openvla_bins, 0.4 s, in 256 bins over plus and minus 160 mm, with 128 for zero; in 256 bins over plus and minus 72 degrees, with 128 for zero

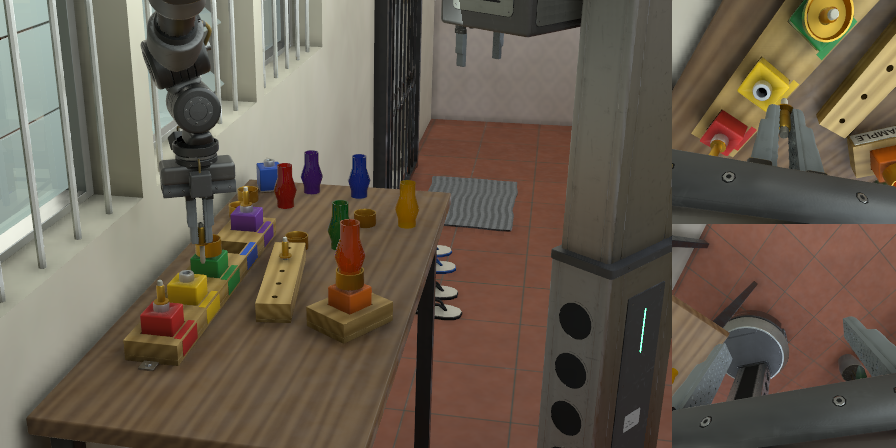R 324 -377 2173, 1 93 37, 76 -25 61, 110. L -212 16 1513, 1 93 37, 97 -10 23, 11. Base. Camera 1511, -1 -93 -37

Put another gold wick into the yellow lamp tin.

128 128 128 128 128 128 255 112 130 123 128 128 128 15 128 128 128
